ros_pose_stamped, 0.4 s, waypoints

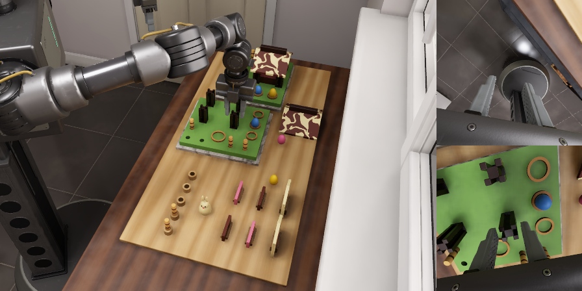R 614 -86 100, 0 -1 -100, 88 -47 0, 35. L 410 290 209, 0 0 -100, 7 -100 0, 40. Camera 339 -1046 1006, 16 67 -73, 97 -22 0
right_pose: {position: {x: 0.6139, y: -0.0861, z: 0.1002}, orientation: {x: 0.858, y: 0.514, z: -0.003, w: 0.004}}
right_gripper: {position: 0.0346}
left_pose: {position: {x: 0.4100, y: 0.2899, z: 0.2094}, orientation: {x: 0.999, y: 0.033, z: -0.001, w: 0.000}}
left_gripper: {position: 0.0400}

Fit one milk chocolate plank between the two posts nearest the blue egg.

right_pose: {position: {x: 0.6178, y: -0.1588, z: 0.1302}, orientation: {x: 0.858, y: 0.514, z: 0.001, w: 0.001}}
right_gripper: {position: 0.0195}
left_pose: {position: {x: 0.4088, y: 0.2892, z: 0.2102}, orientation: {x: 0.999, y: 0.033, z: -0.001, w: 0.000}}
